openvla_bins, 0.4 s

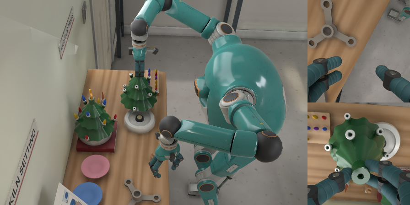R -68 -140 1617, -4 72 70, 10 70 -71, 15, tips 0 -16 145, 12 17 147, -12 16 146. L 44 245 1298, -4 71 70, 92 -26 31, 48, tips 0 33 146, 12 -32 147, -12 -32 147. Base. Camera 1282, 4 -71 -70

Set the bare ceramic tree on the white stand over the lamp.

130 142 115 128 129 129 1 128 128 128 128 128 128 128 128 128 128 128 128 128 128 128 96 128 128 128 128 128 128 128 128 128 128 128 128
